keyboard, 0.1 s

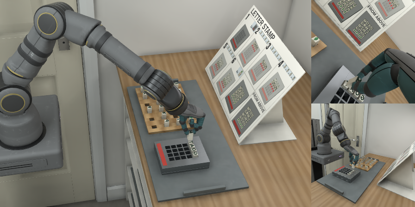R 126 822 899, 0 100 0, 98 0 20, 2, tips 13 28 104, 13 49 106, 6 37 53. Base. Camera 913, 2 63 78, 100 -3 0

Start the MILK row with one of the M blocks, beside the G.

> f1 s7 x2
